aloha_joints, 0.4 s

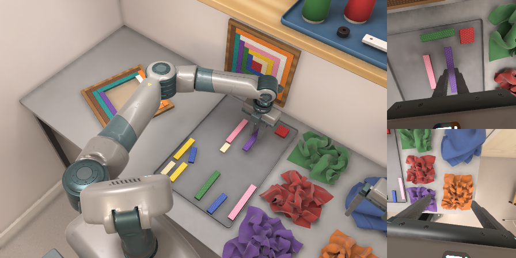R joints 109 58 -86 112 -73 104 -124, 520 -335 281, 0 0 -100, 0 -100 0, 128. L joints 84 27 -88 82 85 -88 62, 688 142 52, 0 0 -100, 12 -99 0, 21. Torso joints 631. Camera -31 -240 1172, 42 41 -81, 70 -72 -1
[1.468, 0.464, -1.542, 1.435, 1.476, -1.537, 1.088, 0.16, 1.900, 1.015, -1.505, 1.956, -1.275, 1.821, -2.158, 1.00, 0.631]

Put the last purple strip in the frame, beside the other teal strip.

[1.502, 0.696, -1.552, 1.608, 1.506, -1.534, 0.970, 0.00, 1.902, 1.014, -1.504, 1.953, -1.273, 1.823, -2.158, 1.00, 0.629]
